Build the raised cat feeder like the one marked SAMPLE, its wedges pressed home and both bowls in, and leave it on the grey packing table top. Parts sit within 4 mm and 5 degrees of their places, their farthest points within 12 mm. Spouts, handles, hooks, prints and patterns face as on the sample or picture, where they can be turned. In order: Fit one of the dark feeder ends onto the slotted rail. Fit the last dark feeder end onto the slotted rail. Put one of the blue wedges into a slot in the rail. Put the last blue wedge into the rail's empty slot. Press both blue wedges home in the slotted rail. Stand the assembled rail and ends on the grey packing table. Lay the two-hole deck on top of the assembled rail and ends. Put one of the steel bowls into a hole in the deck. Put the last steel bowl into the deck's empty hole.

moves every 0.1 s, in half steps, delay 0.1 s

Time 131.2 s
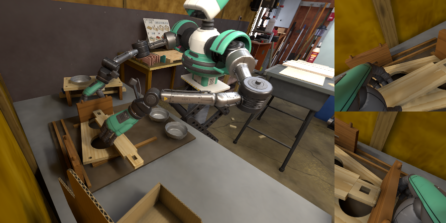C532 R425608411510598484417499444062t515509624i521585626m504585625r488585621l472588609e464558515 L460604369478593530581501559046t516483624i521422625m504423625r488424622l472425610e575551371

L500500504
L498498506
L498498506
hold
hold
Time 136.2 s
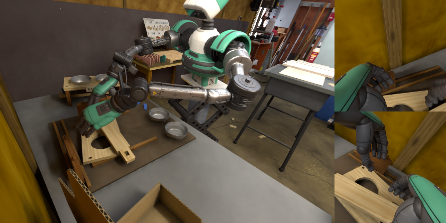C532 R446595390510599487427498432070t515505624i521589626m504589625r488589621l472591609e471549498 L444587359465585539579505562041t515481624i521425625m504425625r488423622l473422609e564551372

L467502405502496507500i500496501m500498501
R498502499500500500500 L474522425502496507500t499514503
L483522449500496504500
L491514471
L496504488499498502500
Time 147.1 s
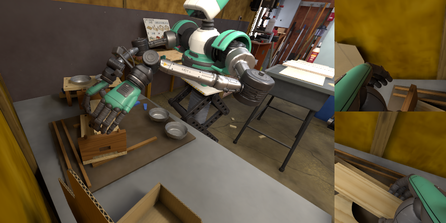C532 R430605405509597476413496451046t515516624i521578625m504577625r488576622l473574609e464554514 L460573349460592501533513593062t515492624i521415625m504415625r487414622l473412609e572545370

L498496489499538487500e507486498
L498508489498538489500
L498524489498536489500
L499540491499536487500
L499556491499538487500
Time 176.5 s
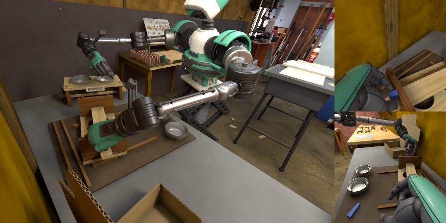C532 R437578448562578506522490403019t516523625i515571626m507543574r490540566l478539560e459547525 L459591347484585551594498533010t515471624i515435625m507456565r490458558l478459552e562540371

Rt499500500 Lr500500504l500501504
Lm500500504r500500504l500500503
Lm500500502l500500502
L500492500m500500502r500500502
L500480500r500500502
L502468505t500504500i500496500m499499502l501500501
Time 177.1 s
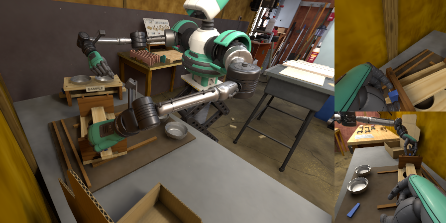C532 R437578448562578506522490403019t515523625i515571626m507543574r490540566l478539560e459547525 L459590347484585551594498533015t515474624i515431625m507457572r490459564l478460558e562540371

L503458514r500501501
L508460535499502502500
L516472561501506503500
L521482587501508503500
L525486601501510503500
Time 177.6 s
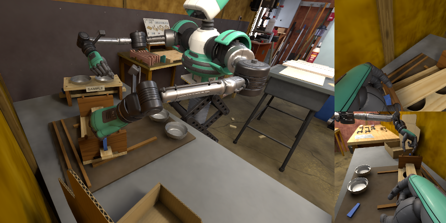C532 R436578448562578506522490403019t515523625i515571626m507543574r490540566l478539560e459547525 L460582354484585551595499531022t515478624i515428625m506456574r490460566l479460559e568537370

L526490608501510503500e555486497
L528500610501508503500
L526510610499508502500
L526522610500508500500
L526530608500508500500
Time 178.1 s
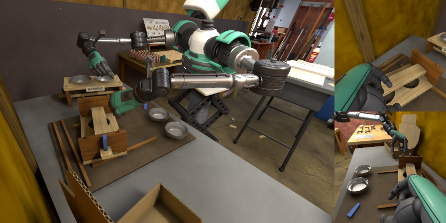C532 R437578448562578506522490403019t515523625i515571626m507543574r490540566l478539560e458548525 L467581380486585551597501525022t515478624i515428625m506456574r490460566l479460559e581535369

L527538606500506500500
L526540603498506499500
L526540603498506499500
L526538603498506499500e494500500
L526540603498506499500e485500499
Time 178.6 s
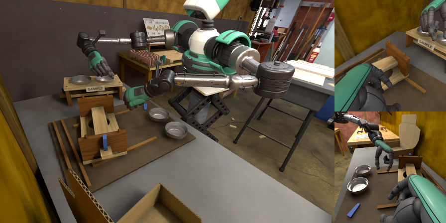C532 R437578448562578506522490403019t515523625i515571626m507543574r490540566l478539560e458548525 L473590406489585551598501519022t515478624i515428625m506456574r490460566l479460559e584536369

L526540603
L528542604498504499500
L525536601498506499500
L523534594
L517528575499504502500
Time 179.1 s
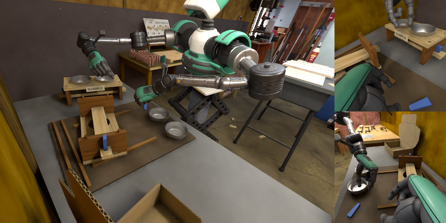C532 R437578448562578506522490403019t515523625i515571626m507543574r490540566l478539560e459547525 L480601432492586550599501515022t515478624i515428625m506456574r490460566l479460559e578539369

L513520552
L507510528
hold
hold
hold
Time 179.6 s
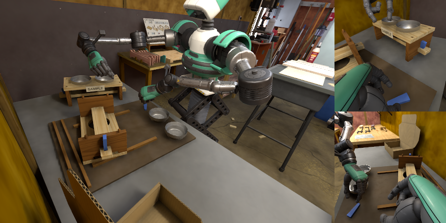C532 R437578448562578506522490403019t515523625i515571626m507543574r490540566l478539560e459547525 L482605444492586550599502513022t515478624i515428625m506456574r490460566l479460559e573543369

hold
hold
L501500498
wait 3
R503494499496502499500 L497508501
R506486496490506498500 L496518500499500497500
R508476495481512495500 L495532502
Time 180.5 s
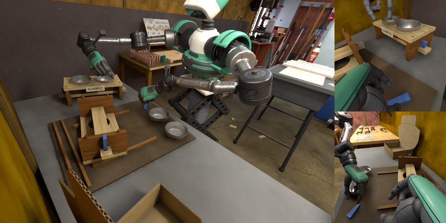C532 R437577448563578505521488403019t515523625i515571626m507543574r490540566l478539560e459547525 L482607444492586550599502513022t515478624i515428625m506456574r490460566l479460559e573544370

R511466493473518492500 L495540502
R514462492469520491500e499526566 L497544503
R516460491469520491500e503526563 L500540500
R517460489467520490500e506528558 L502532501
R517462489467520490500 L502524501t500496500i500502500
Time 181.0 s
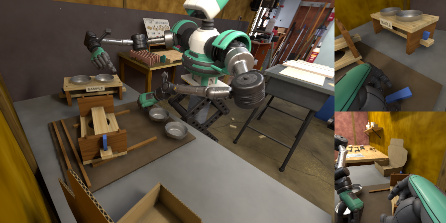C532 R440568444566572477506465406019t515523625i515570626m507543574r490540566l478539560e458553539 L481616444493587549599501513022t515478624i515428625m506456574r490460566l479460559e570548370

R516460491467520492500 Lt500494500i500504500
R516462491467520490500 L501504498
R514462490467520490500 Lt499495500i500504500
R515464488469520491500 Lt499495500i500504500
R515464488469520491500 Lt499495500i500504500
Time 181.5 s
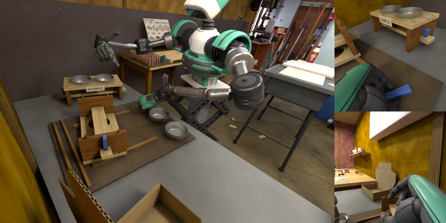C532 R444558441564556447487441421019t515523625i515570626m507543574r490540566l478539560e461561550 L481618444493587549599501513016t516475625i515432625m506456574r490460566l479460559e570549371

R514466490469520491500 Lt499494499i500504500
R512474491475516493500e522540510 Lt498493499i500504500
R507482494484510496500e518532502 Li500504500
R503490497492504497500 Li500504500
Lt498496500i500505500
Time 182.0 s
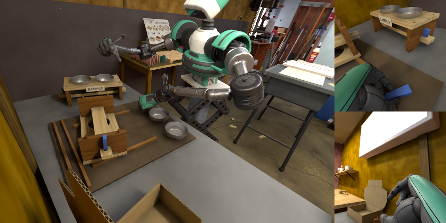C532 R446551438558541430474427436019t515523625i515570626m507543574r490540566l478539560e466570554 L481618444493587549599501513008t517469624i516437625m506456574r490460566l479460559e570549371

L500504500t498496500i500505500
Lt498495500i500505500
Lt499498499i500502499
L500502500t499493498i501506498m500500499r500500499
L500492500t500489496i502510496m500500497r500500497l500500498
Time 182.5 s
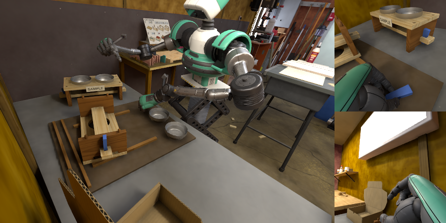C532 R447551438558540429474427437019t515523625i515570626m507543574r490540566l478539560e467571554 L481618444493587549599501513005t517468625i516441626m506456574r490460566l479460559e570549371

L500478500t500487496i502511496e499482497
L498454499t500490497i501509497m500500497r500500497l501500497
L497436497503502499500t500494498i501505498m500500497r500500497
L488428487508502496500t500495499i500504499m500500497l501499498
L477426477518502492500m500500497r500499498l500500498
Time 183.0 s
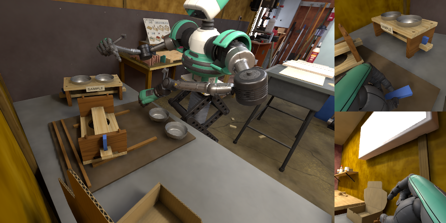C532 R446551438558540429474427437019t515523625i515570626m507543574r490540566l478539560e467571554 L481608444493586550599500513003t516467624i516441625m506456570r490460561l479460556e571545370

L466426466526500488500m500500497r500499498l500499498
L458426459530500488500e503480499
L454424457535502487500e498498499
L456424458537502486500
L456422458537502486500
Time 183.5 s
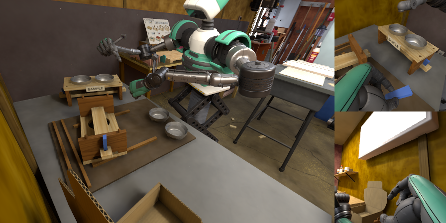C532 R446551438558540429474427437019t515523625i515570626m507543574r490540566l478539560e466571554 L472589435502572569599488510004t516467625i516441626m506456567r490459559l479459554e571538369

L456422458537502486500
L456424458537502486500
L455424460537502486500
L458430463533502486500
L465438468528502489500
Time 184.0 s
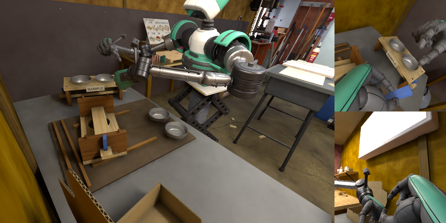C532 R446551438558540429474427437019t515523625i515570626m507543574r490540566l478539560e466571554 L461569425511546588597474502004t516467625i516441626m506456567r490459559l479459553e565540370

L475456476521500491500
L485472484515500495500
L492486493e490494503
hold
hold
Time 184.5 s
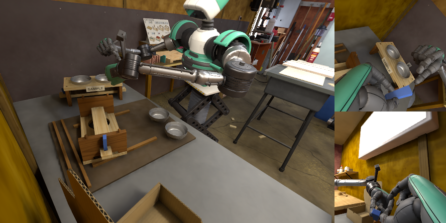C532 R446551438558540429474427437019t515523625i515570626m507543574r490540566l478539560e466571554 L456560421514534593595469497004t516467625i516441626m506456567r490459559l479459553e558540372

hold
hold
Lt502495498r500499500
Lt502494498i501506498
R505502498497500501500
R511508493497502503500 Lt500494498r500500499
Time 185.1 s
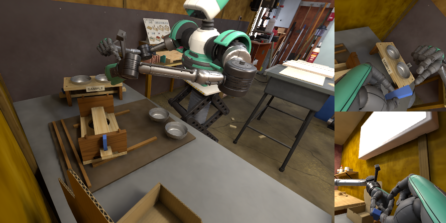C532 R446551438558540429474427437019t515523625i515570626m507543574r490540566l478539560e466571554 L456560421513534593595469497004t517467624i516441626m506456567r490459559l479459553e558539372

R517514489493502506500 Lm500500499
R523518485493500508500
R524518481 Lr499499499
R521514478
R516510480
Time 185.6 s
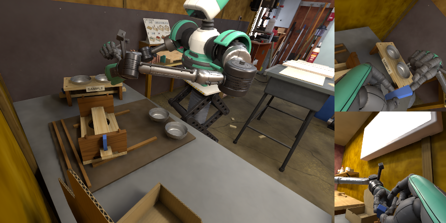C532 R450554435556540427477423440019t515523625i515570626m507543574r490540566l478539560e469575553 L456560421513534593595469498004t517467624i516441625m506455566r490458559l479459553e558539372

R514508486
R509504493
hold
hold
Rt500503500i500497500
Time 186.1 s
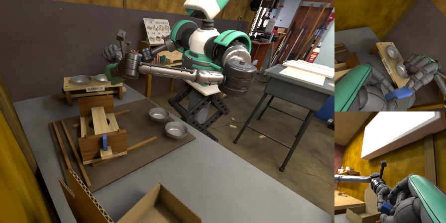C532 R453556432556540427477423440019t515523625i515570626m507543574r490540566l478539560e469576551 L456560421513534593595469498004t517467624i516441625m506455566r490458558l479459553e558539372

Rt500506500i500494500
R500500500t500506500i500494500
Rt500506500i500493500
Rt500505500i500493500
Rt500505500i501493500
Rt500506500i501493500
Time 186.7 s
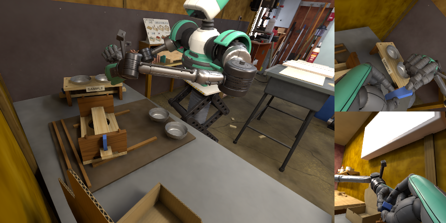C532 R453556431556540427477423440006t515531625i515562626m507543574r490540566l478539560e469576551 L456560421513534593595469498004t517467624i516441625m506455566r490458558l479459553e558539372

Rt500506500i501493500
Rt500503499i500496499
Rt500508497i501491496m500500498r500500499l501500499
Rt501513495i502486494m500500497r500500497l501500497
Rt502517494i503486493m500500497
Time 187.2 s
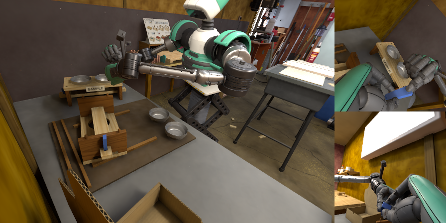C532 R453556432556540427477423440001t515534625i516556627m507543574r490540566l479539559e469576551 L456560421513534593595469498004t516467624i516441625m506455566r490458558l479459553e558539372

Rt502517494i503485494m500500497r500500497l501500497
Ri503484494m500500497r500500497l501501497
Rm500500497r500500497 Lt501495499i501505499
Lt500498500i500502500
Rt501515495m500500497r500500497l500500498 Lt500501500i500499500
